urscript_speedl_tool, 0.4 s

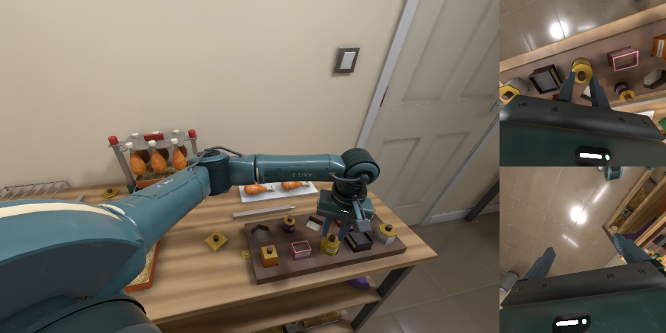R 499 194 -65, 0 100 0, -83 0 56, 110. L 217 433 324, 0 100 0, -95 0 32, 28. Base. Head 34 34. Camera 524, 0 57 82, 100 0 0

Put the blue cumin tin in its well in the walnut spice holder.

speedl(in_tool([0.000, 0.000, 0.000, 0.00, 0.00, 0.00]), a=5) # right
rq_move(0) # right
speedl(in_tool([0.035, 0.158, -0.058, -0.02, 0.00, -0.48]), a=5) # left
rq_move(189) # left
set_base([0.000, 0.000, 0.000])
set_head([0.00, 0.00])
